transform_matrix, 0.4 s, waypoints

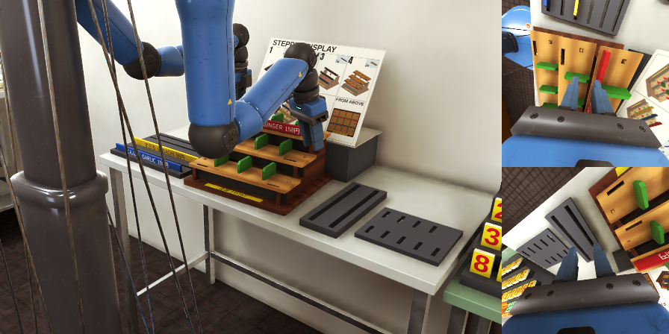R 425 -293 212, 20 -12 -97, 50 86 0, 31. L 590 29 211, 0 0 -100, 99 -11 0, 26. Base. Camera -678 -716 636, 81 44 -39, 48 -88 0
right matrix: -0.839 0.505 0.204 0.425 0.490 0.863 -0.120 -0.293 -0.237 -0.001 -0.972 0.212; gripper: 0.031
left matrix: 0.105 0.994 0.001 0.590 0.994 -0.105 0.003 0.029 0.003 0.000 -1.000 0.211; gripper: 0.026
base: 0.000 0.000 0.000

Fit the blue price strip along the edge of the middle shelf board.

right matrix: -0.839 0.505 0.204 0.425 0.490 0.863 -0.121 -0.293 -0.237 -0.001 -0.971 0.212
left matrix: 0.134 0.991 -0.002 0.555 0.991 -0.134 0.001 0.164 0.000 -0.002 -1.000 0.170
